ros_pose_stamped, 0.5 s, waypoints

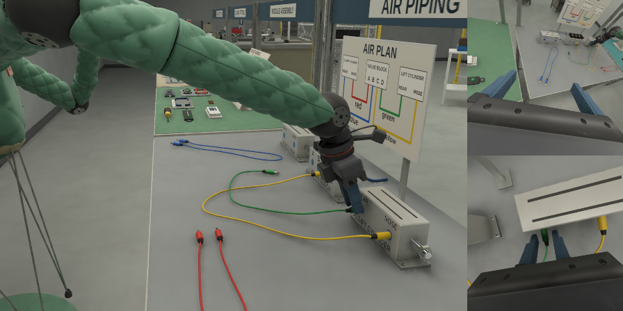R 718 -882 60, 34 -13 -93, -36 -93 0, 28. L 578 60 319, 53 -66 -53, -72 -69 13, 110. Camera 102 -1423 434, 48 81 -32, 86 -51 0
right_pose: {position: {x: 0.7182, y: -0.8821, z: 0.0604}, orientation: {x: 0.966, y: -0.181, z: 0.180, w: 0.034}}
right_gripper: {position: 0.0282}
left_pose: {position: {x: 0.5776, y: 0.0603, z: 0.3193}, orientation: {x: 0.817, y: -0.314, z: 0.418, w: 0.242}}
left_gripper: {position: 0.1100}

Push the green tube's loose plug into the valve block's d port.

right_pose: {position: {x: 0.7086, y: -0.8141, z: 0.1009}, orientation: {x: 0.961, y: -0.210, z: 0.175, w: 0.041}}
left_pose: {position: {x: 0.5769, y: 0.0611, z: 0.3197}, orientation: {x: 0.817, y: -0.314, z: 0.418, w: 0.241}}
